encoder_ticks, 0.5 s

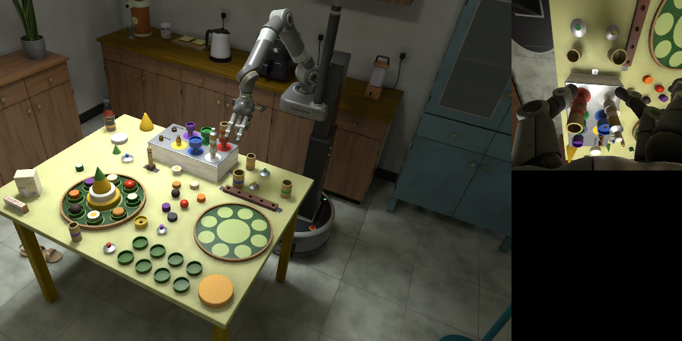R joints -48 32 35 96 -39 66 -18, 209 560 1125, 1 6 -100, -1 100 6, 67, tips 0 -46 176, 30 124 157, 0 44 178, -30 125 157. Torso joints 871. Base. Camera -433 2090 2133, 27 -75 -60, -92 -39 8
1497,2407,2450,3138,1603,2795,1845,67,0,-46,176,30,124,157,0,44,178,-30,125,157,871,0,0,2048

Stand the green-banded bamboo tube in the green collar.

1358,2449,2443,3158,1580,2733,2014,67,0,-47,176,30,124,157,0,44,178,-30,124,157,871,0,0,2048
